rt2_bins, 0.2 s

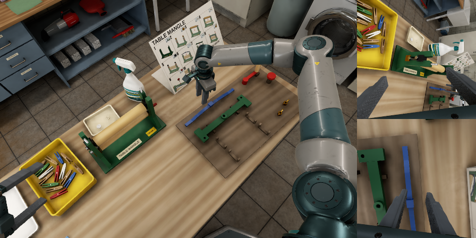R 446 -664 116, 0 0 -100, 72 -70 0, 41. L 797 -76 299, 1 -79 -62, 1 -62 79, 128. Base. Camera 313 -73 994, 20 -45 -87, -94 -34 -4

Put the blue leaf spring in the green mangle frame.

0 111 117 111 128 128 151 173 128 128 128 128 128 128 0 128 128 128
